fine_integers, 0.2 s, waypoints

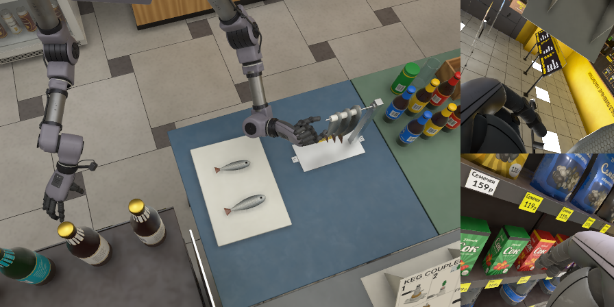R 525 -172 45, 21 -1 -98, 89 -40 20, 96, tips 15 -12 123, 26 105 124, 5 106 125, -16 106 122, -40 102 103. L 285 649 247, -34 86 38, -94 -27 -21, 23, tips 15 -20 124, 23 -72 126, 5 -43 74, -11 -40 66, -27 -37 59. Base. Camera 913 346 1340, -42 1 -91, -4 100 3
52534,-17240,4493,25166,16434,2651,9600,1506,-1206,12306,2592,10543,12444,500,10634,12532,-1610,10619,12174,-3972,10203,10318,28517,64909,24659,-11732,6172,14856,2288,1512,-1996,12424,2274,-7229,12582,500,-4341,7426,-1128,-3979,6569,-2702,-3749,5928,0,0,0

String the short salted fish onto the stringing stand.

52539,-17265,4503,25167,16437,2654,9600,1499,-1201,12307,2591,10539,12445,500,10631,12533,-1610,10615,12175,-3972,10200,10320,30126,62007,22302,-13384,6847,14187,2314,1522,-1940,12421,2271,-7235,12580,500,-4343,7439,-1148,-3977,6580,-2754,-3738,5881,-4,16,1
